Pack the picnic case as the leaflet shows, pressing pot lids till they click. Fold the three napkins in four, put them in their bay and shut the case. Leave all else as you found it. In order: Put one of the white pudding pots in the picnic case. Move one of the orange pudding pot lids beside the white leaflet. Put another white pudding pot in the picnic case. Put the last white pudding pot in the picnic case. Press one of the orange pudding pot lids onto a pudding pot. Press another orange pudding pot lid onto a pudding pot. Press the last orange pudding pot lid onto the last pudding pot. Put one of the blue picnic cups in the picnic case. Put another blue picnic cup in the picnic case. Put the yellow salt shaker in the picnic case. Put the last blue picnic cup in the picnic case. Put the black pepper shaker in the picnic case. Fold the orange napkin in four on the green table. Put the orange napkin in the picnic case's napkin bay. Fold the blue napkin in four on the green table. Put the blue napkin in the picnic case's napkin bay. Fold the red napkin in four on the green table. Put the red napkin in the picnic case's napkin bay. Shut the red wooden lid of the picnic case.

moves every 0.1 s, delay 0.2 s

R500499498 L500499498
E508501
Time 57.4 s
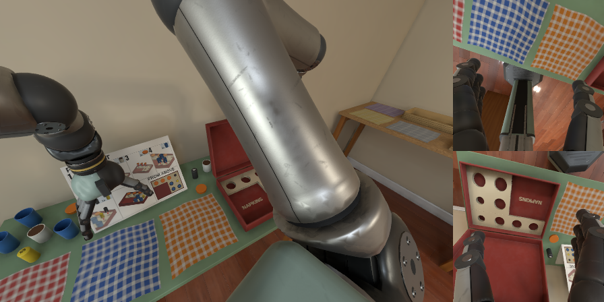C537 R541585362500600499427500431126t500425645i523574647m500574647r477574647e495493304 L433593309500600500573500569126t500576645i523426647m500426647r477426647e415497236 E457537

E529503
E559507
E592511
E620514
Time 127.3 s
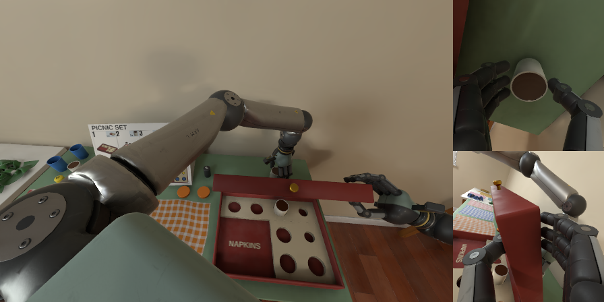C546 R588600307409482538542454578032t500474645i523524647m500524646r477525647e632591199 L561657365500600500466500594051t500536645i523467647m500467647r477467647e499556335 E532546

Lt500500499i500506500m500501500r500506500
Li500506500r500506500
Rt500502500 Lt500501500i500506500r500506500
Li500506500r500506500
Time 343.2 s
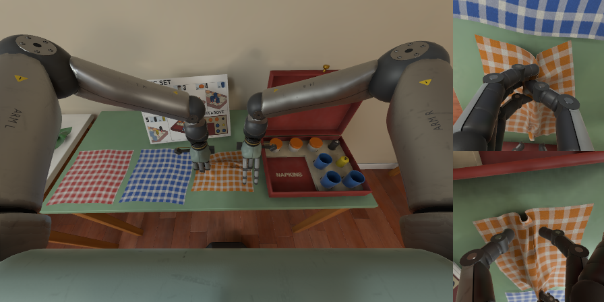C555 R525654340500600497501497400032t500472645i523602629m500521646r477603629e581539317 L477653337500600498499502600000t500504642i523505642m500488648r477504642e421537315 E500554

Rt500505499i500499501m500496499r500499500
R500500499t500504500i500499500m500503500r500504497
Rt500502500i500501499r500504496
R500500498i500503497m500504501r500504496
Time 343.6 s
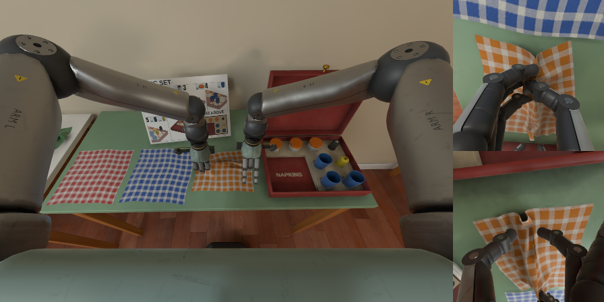C555 R525654340500600497501497400025t500475644i523601631m500518646r477599633e581539317 L477653337500600498499502600000t500504642i523505642m500488648r477504642e421537315 E500554

R500500498r500504497
R501500499r500502498
R501500499r500504496
R500501499r500501499
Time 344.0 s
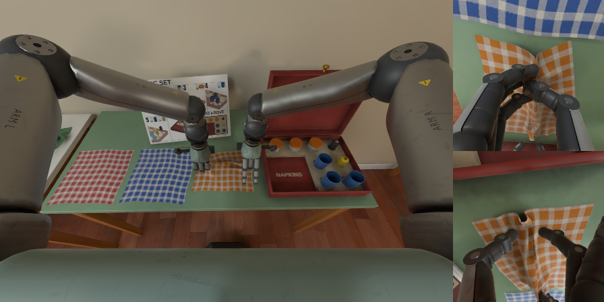C555 R525655340500600497501497400029t500476645i523600631m500522647r477601630e581540317 L477653337500600498499502600000t500504642i523505642m500488648r477504642e421537315 E500554

Rr500501499
R500500499
R500500499
hold
R500500499
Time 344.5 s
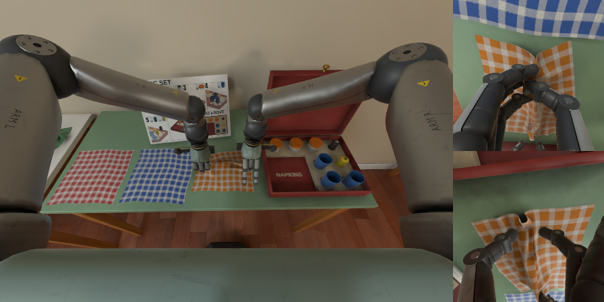C555 R525655340500600497501497400029t500476645i523600631m500522647r477602629e581540317 L477653337500600498499502600000t500504642i523505642m500488648r477504642e421537315 E500554

hold
R500501498
hold
hold
R500500499
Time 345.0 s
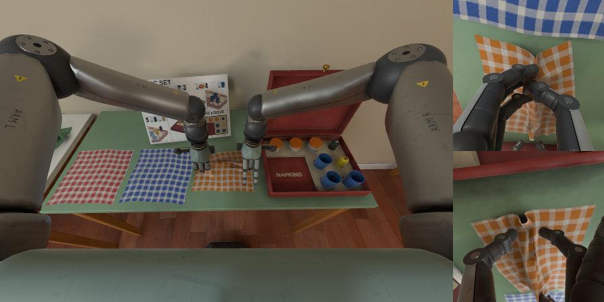C555 R525656340500600497501497400029t500476645i523600631m500522647r477603629e581540317 L477653337500600498499502600000t500504642i523505642m500488648r477504642e421537315 E500554

hold
R501500499
R501500499
R500501499
hold
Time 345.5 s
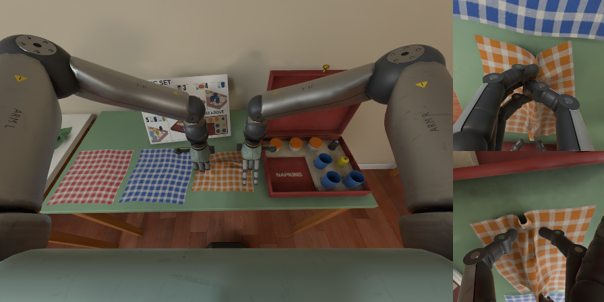C555 R526656340500600497501497400029t500476645i523600631m500522647r477603629e581541317 L477653337500600498499502600000t500504642i523505642m500488648r477504642e421537315 E500554

R500500498
R500500498
hold
R500500499
